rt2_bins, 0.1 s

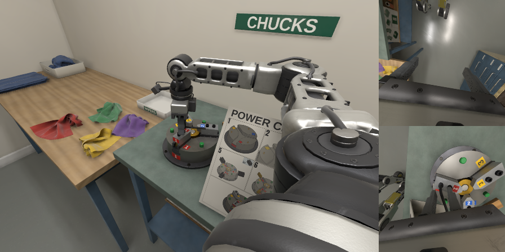R 406 -438 1003, 0 0 -100, 52 -86 0, 26. L 357 188 1307, 0 0 -100, 0 100 0, 110. Base. Head -53 36. Camera 93 -70 1358, 49 -65 -58, -79 -61 0

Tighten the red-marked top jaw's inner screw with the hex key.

0 128 128 129 128 128 128 102 128 128 128 128 128 128 0 128 128 128 128 128
